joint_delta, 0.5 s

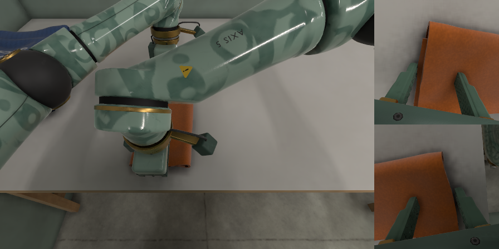R joints 125 0 -100 115 -116 94 -3, 396 53 819, 16 -1 -99, -99 2 -16, 52. L joints 101 4 -69 54 130 -137 9, 630 51 821, -17 0 -99, -99 2 17, 54. Torso joints 142. Base. Head 0 54. Camera 236 0 1161, 58 0 -81, 0 -100 0

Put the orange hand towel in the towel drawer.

R497500496500496497502493 L495500502501489506494490 B500500500 E500501
